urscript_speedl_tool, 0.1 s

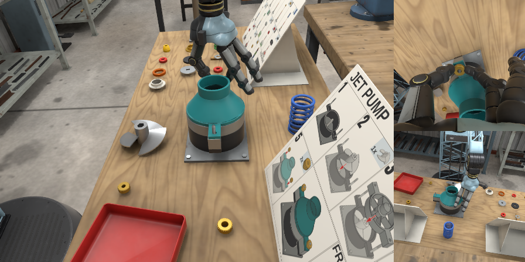R 13 415 753, 0 100 0, 89 0 -46, 19, tips 0 -22 175, 30 111 167, 0 21 176, -30 108 170. Base. Camera 536, -6 62 78, 100 9 0

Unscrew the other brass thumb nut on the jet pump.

speedl(in_tool([-0.004, 0.005, -0.008, 0.02, 0.00, -1.78]), a=5)
rq_move(247)
set_thumb([0.000, -0.027, 0.008])
set_index([0.000, -0.033, 0.021])
set_middle([0.000, 0.038, 0.019])
set_ring([0.000, -0.012, 0.007])
set_base([0.000, 0.000, 0.00])
